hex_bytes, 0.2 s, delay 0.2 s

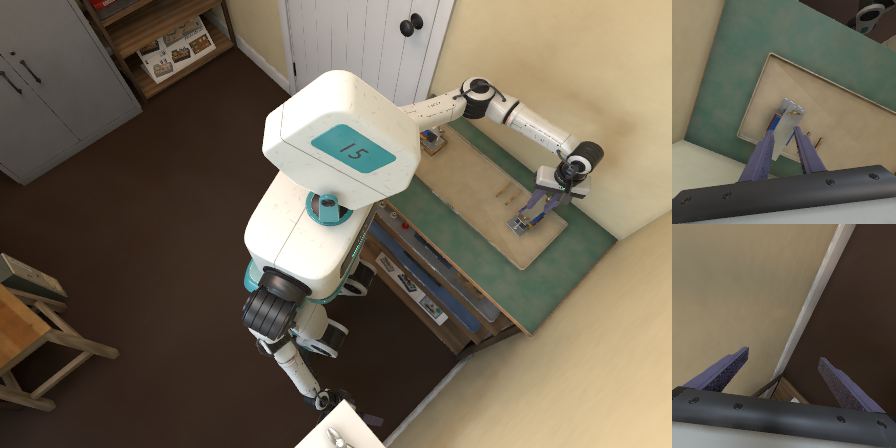R 103 1627 11, 62 77 -15, -65 61 44, 128. L 595 1126 559, 1 100 0, -96 1 27, 37. Base. Camera 2038, 0 91 41, 100 0 0

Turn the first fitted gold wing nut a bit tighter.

80080080080080080000084B88F8798027FD522B67800800800
